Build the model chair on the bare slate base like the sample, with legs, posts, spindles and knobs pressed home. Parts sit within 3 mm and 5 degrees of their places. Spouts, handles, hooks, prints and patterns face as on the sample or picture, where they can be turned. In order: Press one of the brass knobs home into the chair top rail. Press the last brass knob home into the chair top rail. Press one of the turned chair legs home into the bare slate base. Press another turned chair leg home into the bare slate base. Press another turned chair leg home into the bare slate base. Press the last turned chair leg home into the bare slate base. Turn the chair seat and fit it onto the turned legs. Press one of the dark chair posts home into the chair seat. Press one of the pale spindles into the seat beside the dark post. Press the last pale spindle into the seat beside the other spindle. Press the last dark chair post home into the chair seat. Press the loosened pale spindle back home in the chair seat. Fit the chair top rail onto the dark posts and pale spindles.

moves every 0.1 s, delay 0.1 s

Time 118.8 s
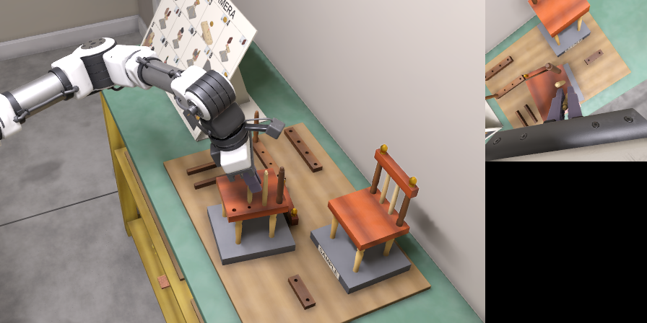C545 R511709443535594503506501400008e431683502

R500501500
R500504500e498499502
R500506500
R501506500
R501506500
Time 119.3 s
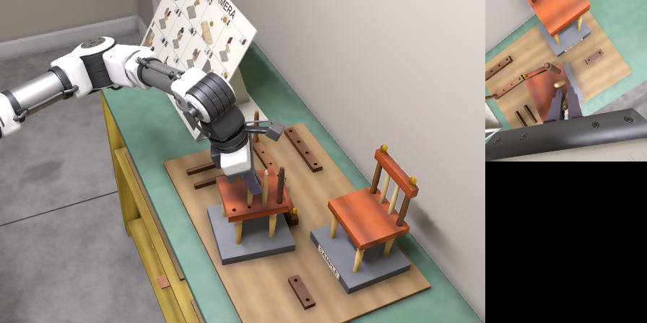C545 R511711443535594503506501400008e430683502

R500505500
R500505500
R500506501
R500508501
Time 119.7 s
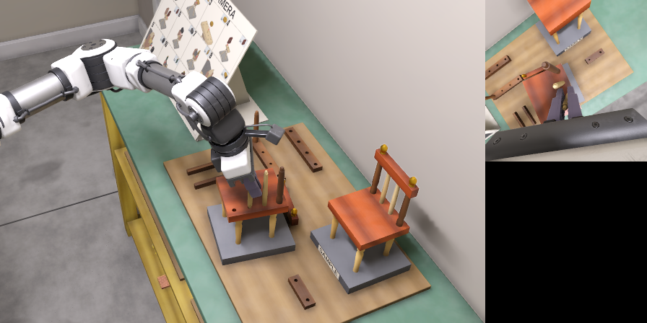C545 R512713443535594503506501400008e430684503

R500510500
R501513500500500501500
R501515500
R501516500
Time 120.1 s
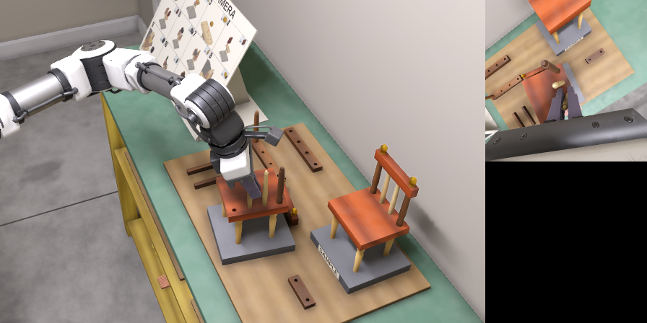C545 R511714443535593503506501400008e430685503

R501513500
R501513500500500502500
hold
hold
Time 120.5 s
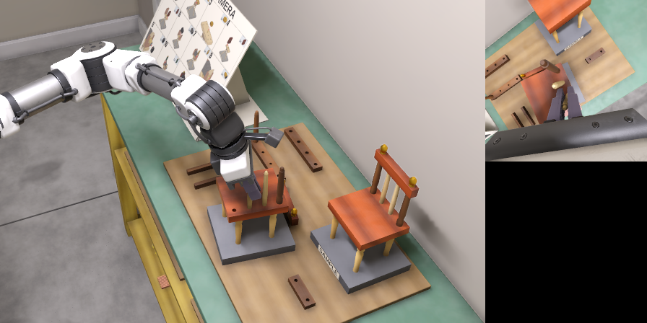C545 R511714443535594502506500400008e430686503

R501509500500500501500
R501505500
R500502500
R500500500500500500510
R500500500500500500508
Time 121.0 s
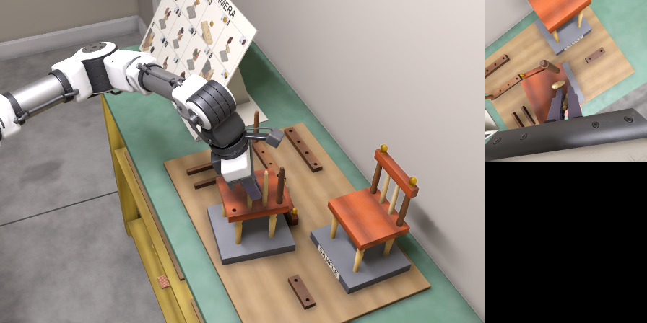C545 R511714443535594502506500400008e430686503

hold
hold
hold
hold
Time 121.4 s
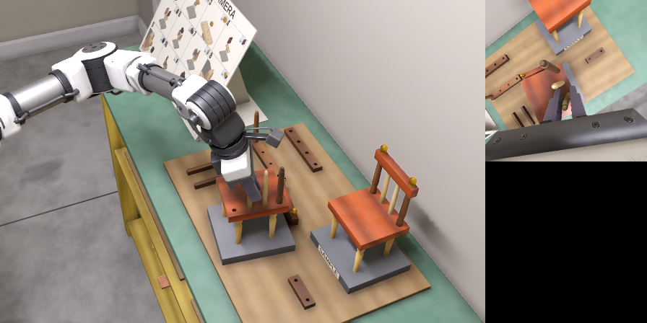C545 R511714443535594502506500400016e430686503

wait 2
R500490500
R500479500
R500468500e502479497
R500464500e502478497
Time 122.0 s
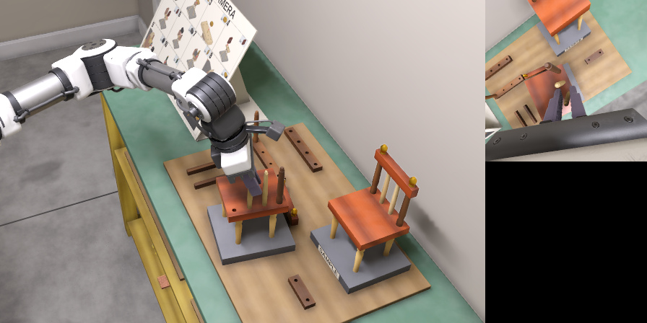C545 R511709443535594502506500400016e431684502

R500466501e502479496
R500473503
R500487512500498500500
R501495522500497500500
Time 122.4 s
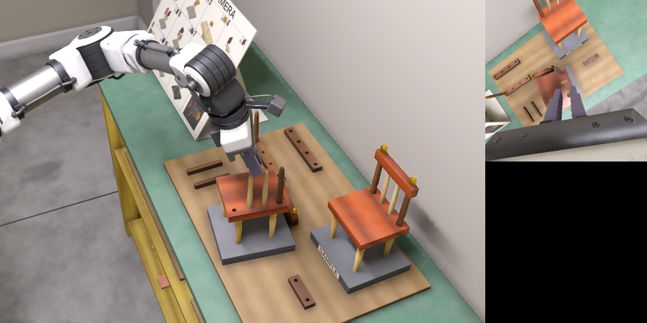C545 R511697443535594502506500400016e431676501

R501504535500495500500
R501509543500494500508
R502514550500492500500e477509520
R502516552500491500500e478508518
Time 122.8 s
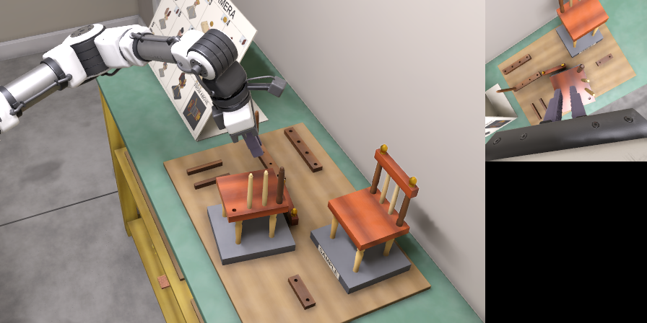C545 R512698458535594505513500401016e427677506

R501517554500490500500e478511517
R501518554500490499500e479512515
R501518554500489499500e481511513
R501518554501489500500e484509512
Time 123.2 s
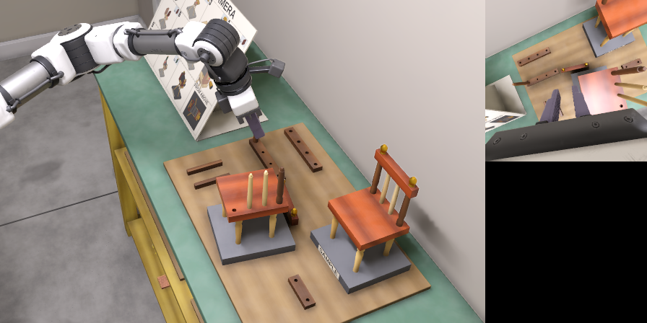C545 R512706480534593509526500404024e418681512

R501517553500489500500e485506510
R501519553500489500500
R501519553500490500500
R501521551501491500500
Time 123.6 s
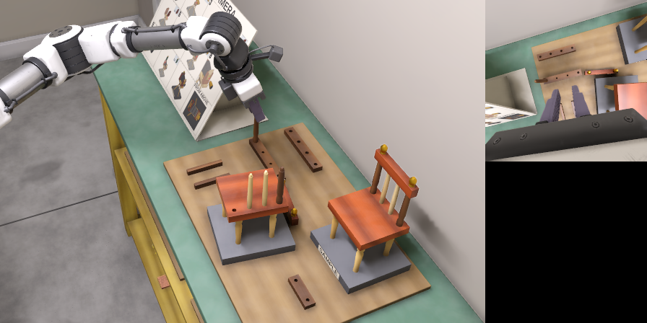C545 R512713502532594514541500409024e411685516

R501522546501492500500
R501523539501494499500e494509503
R501521527500495499500e495508502
R500517516500497500500e497507501
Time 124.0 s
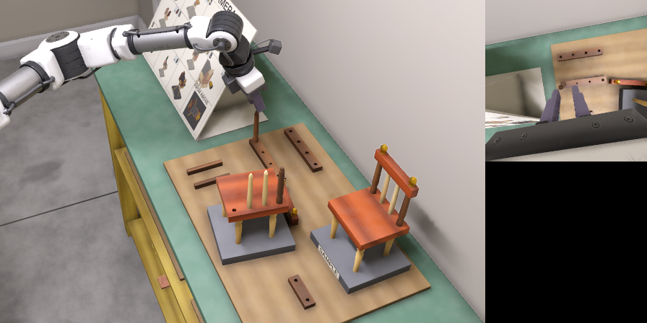C545 R512722520531593518550500413024e408689518

R500511507e500504500
hold
hold
hold
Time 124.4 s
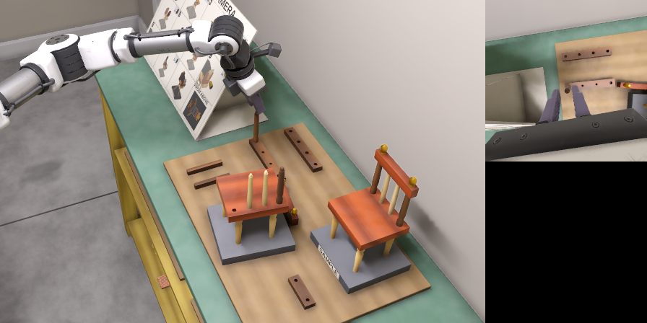C545 R513726522530594519552500414024e407691518

hold
R501506500
R503513501
R504521502
R505525503
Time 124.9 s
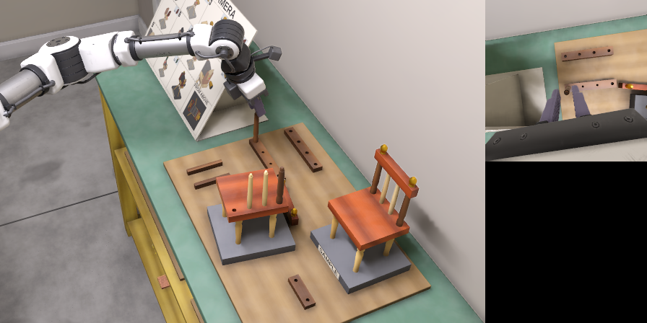C545 R513729523530593519552501414024e407693518

R504527502
R503526502
R502521501e498509499
R501514501e498504500
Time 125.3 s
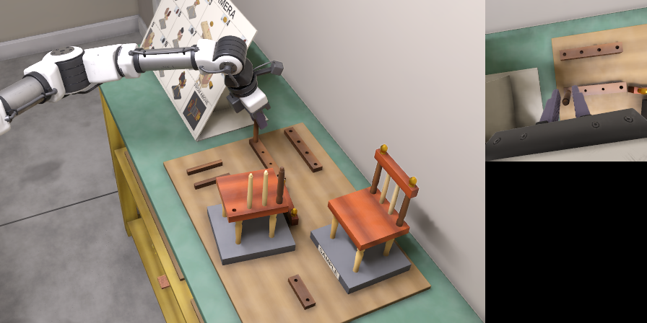C545 R515739524530594519552501414024e408698517

R500507500
R500503500
hold
R500500500500500499476
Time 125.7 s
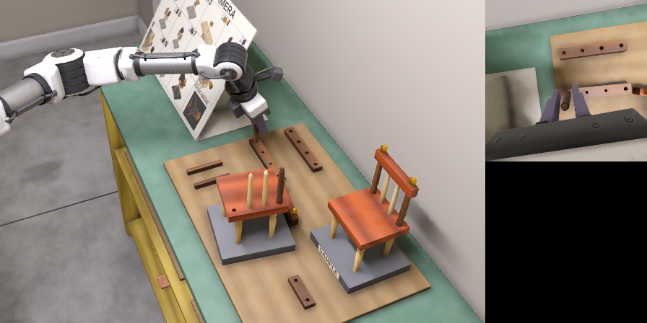C545 R515742524530593519552501414024e408699517

hold
hold
hold
hold
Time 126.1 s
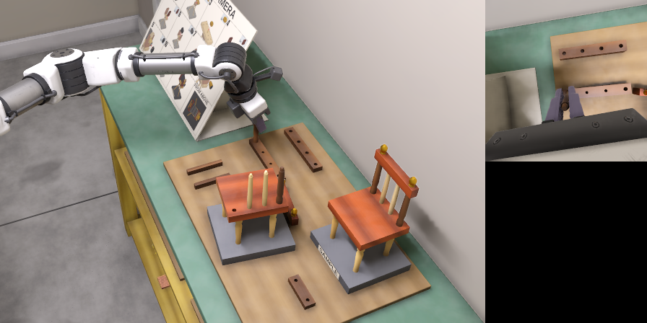C545 R515742524531593519552500414011e407700517

hold
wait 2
R500492500
R500483499
R499473492500502500500
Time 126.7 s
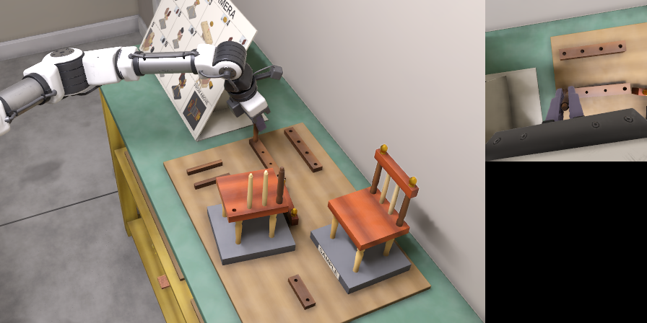C545 R515740524531593519552500414011e407699517

R498468483500503500500
R496467470500505500500e503485501
R494471459500506501500e501485501
R493474452500508501500e502488500
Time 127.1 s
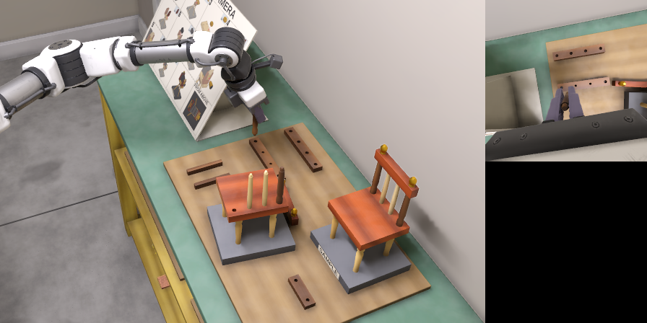C545 R514728515532593517547500412010e408694517

R493475449500508500500e506490498
R493476449500508500500e507491497
R493477449500509500500e511489495
R493476449499509500500e512489494
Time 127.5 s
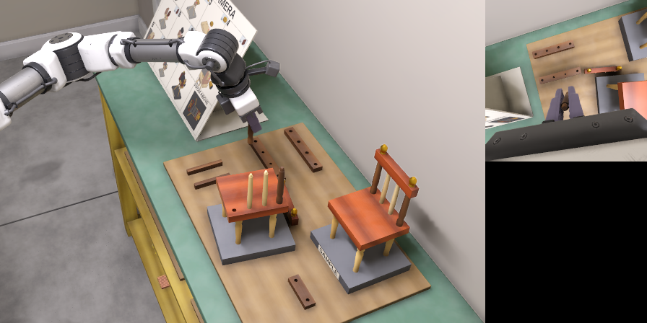C545 R511718495534593514537501407010e410690517

R493476449499510501500
R493476449500509500500
R493477449500509500500
R493477449500509500500e518484488
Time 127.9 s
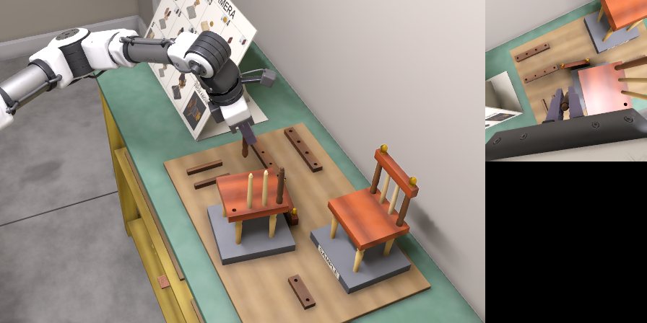C545 R508708474535593510525500403010e415685514

R493477450500509501500e517482488
R493478452500508500500
R493480454499507500500
R494490461499506500500
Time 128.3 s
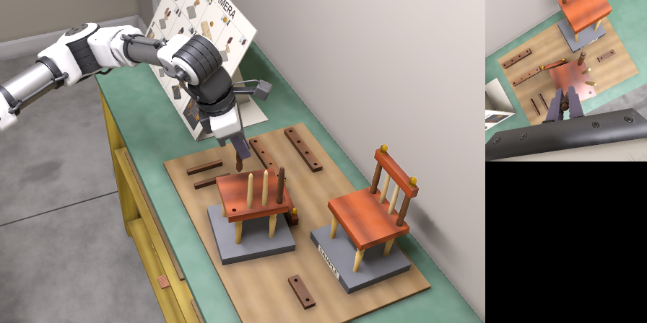C545 R506699454536593505513501401010e423679509

R496501469500505500500
R498516479500504500500
R498526485500503500500e502511499
R499528493499503500500
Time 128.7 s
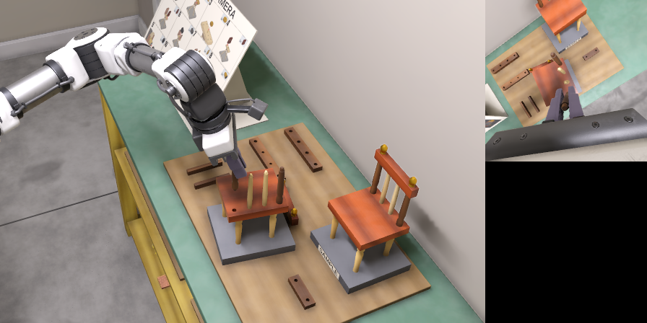C545 R504701442536593503507500400010e428679504

R500521497
R500511500
R500505500
hold
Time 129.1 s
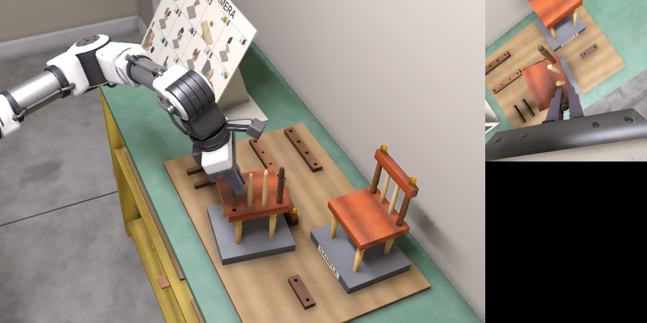C545 R504708441536593501505500400010e428683505

R500500500
hold
R500501500
R500504500
R499506500
R499506500
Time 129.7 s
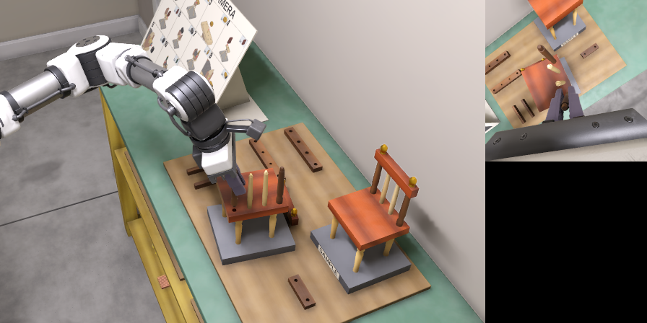C545 R504709441536593501505500400010e428684505

R500506500
R500506500
R500505500
R500505500
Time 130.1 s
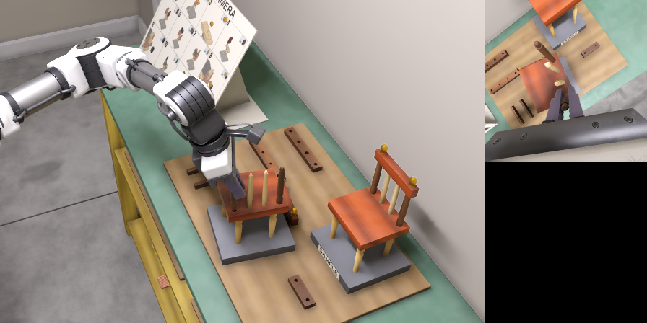C545 R504712441536593501505500400010e427685505

R500508500
R501510500500500501500
R501513500500500502500
R502516500
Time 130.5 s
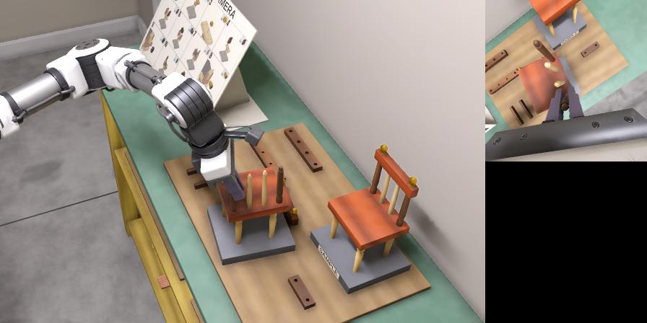C545 R504712441537593501505500400010e427686506

R502517501
R502518501
R502518501501500502500
hold
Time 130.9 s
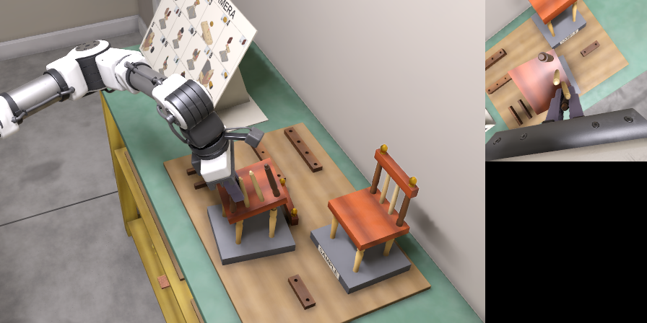C545 R503713440537593501505499400010e427687505

hold
hold
R503520501
R503522501
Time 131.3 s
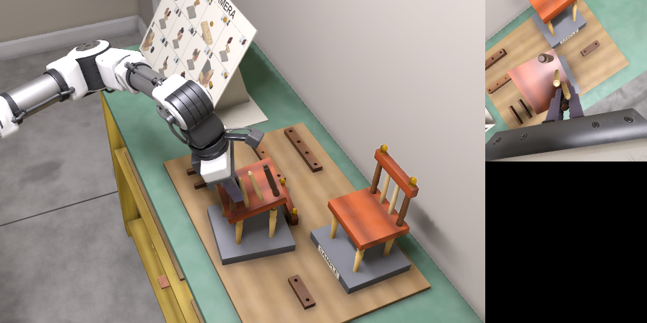C545 R503713440536593501505500400011e427687505

hold
hold
R503522502500500503500
hold
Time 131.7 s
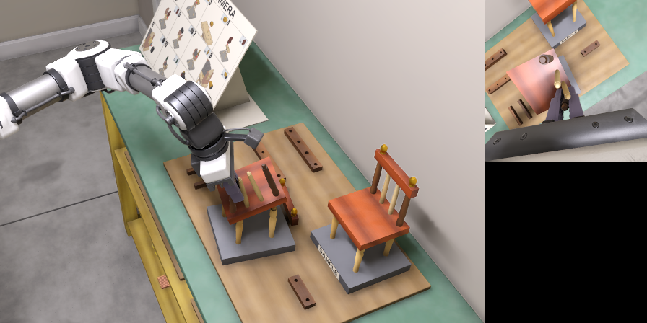C545 R503713440537593501505500400011e427687505

hold
R503524501
R504526501
hold
hold
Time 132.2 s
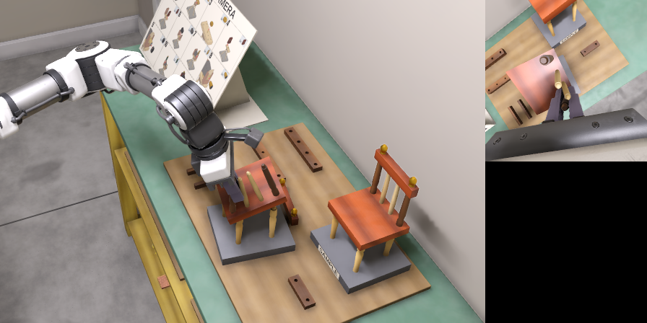C545 R503713440536593501505499400011e427687505

R503524501
R503522502
R503520502
R503518502
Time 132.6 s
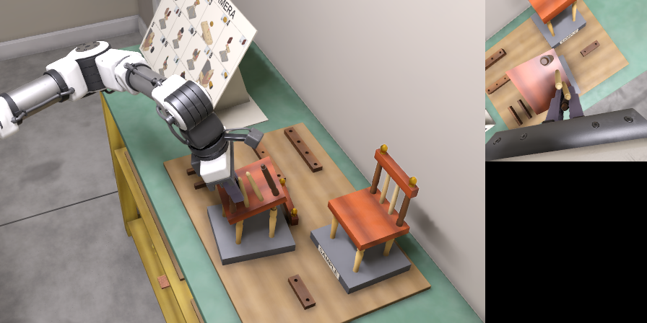C545 R503714440536593501504499400010e427688505

R503516501501500502500
R503515501e499500501
R503514501e499501501
R502513501
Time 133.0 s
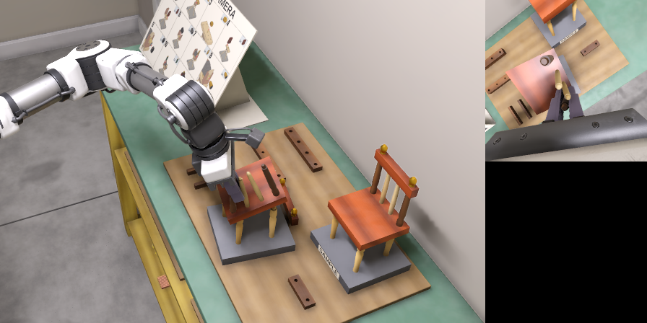C545 R503714440536593501505499400010e427687505

R502512501
R502511501
hold
R502510501501500500500
R502509501
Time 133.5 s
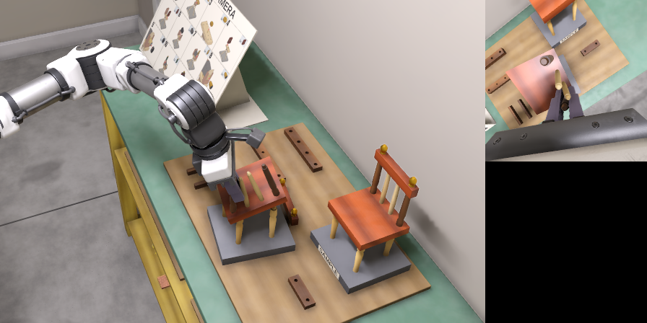C545 R503713440535594501505499400010e427686505

R502508501
hold
R502507501
R501506501
R501505501
hold
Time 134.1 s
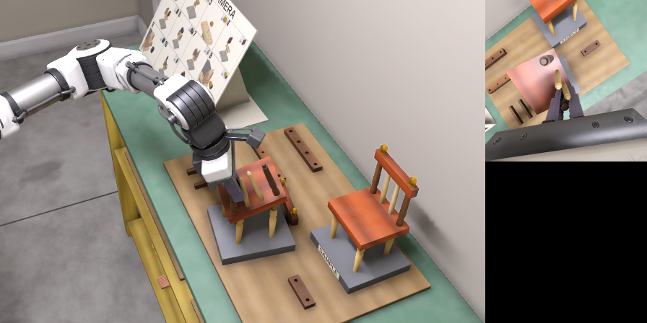C545 R504713441535593501505500400010e427686505

R501504500500500500500
R501503500
hold
R501502500
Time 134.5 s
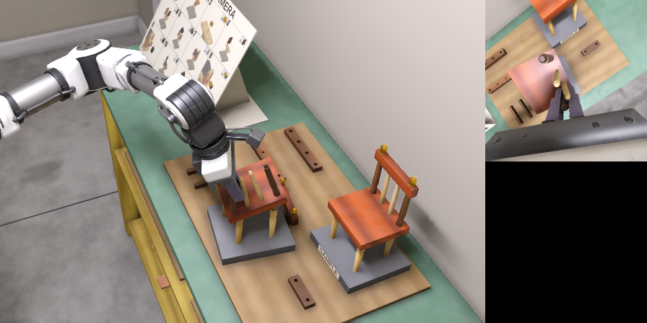C545 R504713441536593501505500400010e427686505

R501502500
R501502500
R500502500
R500502500500500500500
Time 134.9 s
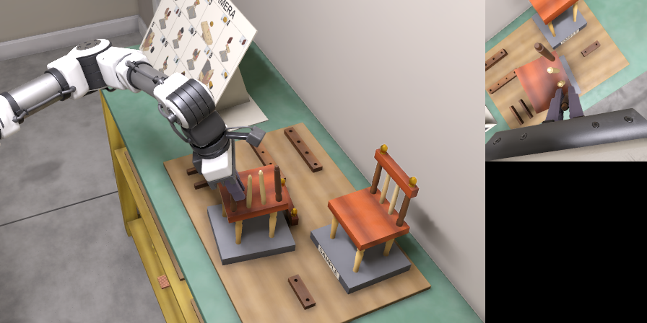C545 R504713441536593502505500400010e427686505

hold
hold
R501502500
hold
R502503500
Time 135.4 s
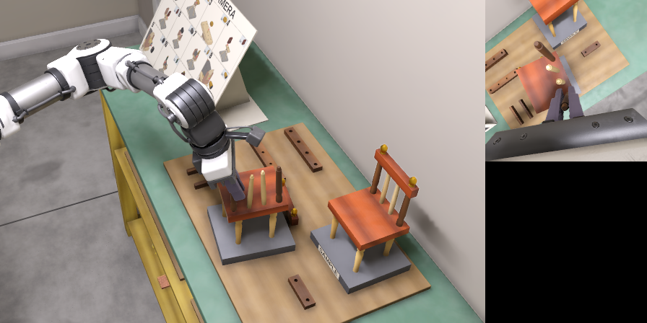C545 R504713441536593502505500400010e427686505

hold
R502503501
R502504501
hold
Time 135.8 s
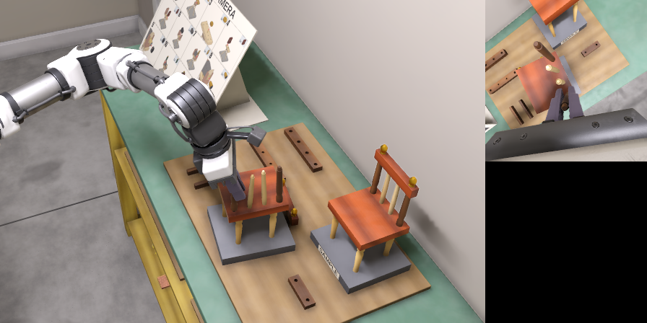C545 R504713441536593501505500400010e427686505

hold
R502503500
R502502500500499500500
R501502500500498499500
R501501499500497499500
hold
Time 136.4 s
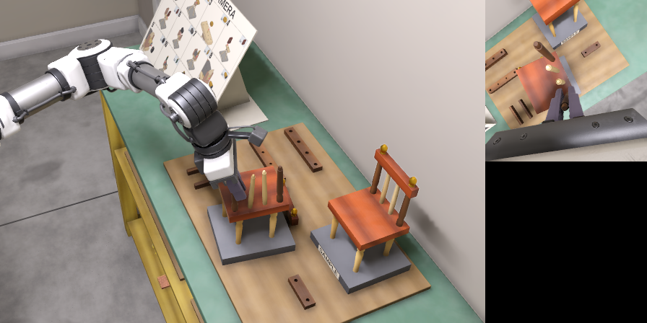C545 R504713441536593502506500400010e428686505

R500501499500498500500
R499501500500499500500
R499500501
hold
